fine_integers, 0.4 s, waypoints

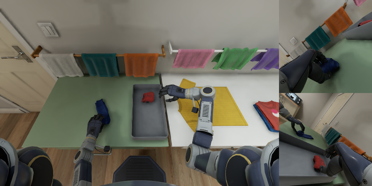R 486 -155 953, 17 44 -88, 33 82 47, 37, tips 15 21 124, 21 73 125, 4 73 125, -13 73 122, -28 76 109. L 380 245 830, 61 -2 -79, -79 4 -61, 36, tips 16 -25 123, 21 -74 125, 4 -78 125, -13 -75 122, -28 -77 109. Base. Head 0 55. Camera 104 0 1558, 57 0 -82, 0 -100 0
48594,-15454,95263,5559,29127,7256,3688,1476,2087,12439,2119,7294,12519,393,7256,12514,-1265,7311,12175,-2768,7556,10930,37985,24504,82987,-17987,18882,-6415,3561,1598,-2518,12287,2086,-7402,12461,375,-7756,12453,-1275,-7541,12191,-2761,-7693,10881,0,0,0,-5,9607

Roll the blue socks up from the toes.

48593,-15459,95265,5559,29128,7254,3712,1487,2077,12441,2113,7224,12515,396,7262,12510,-1262,7317,12172,-2757,7502,10929,38378,24477,82733,-17844,18701,-6676,0,1643,-4437,11806,2089,-5960,12239,376,-6672,12309,-1274,-6671,12189,-2766,-6874,10882,1,4,-1,0,9607
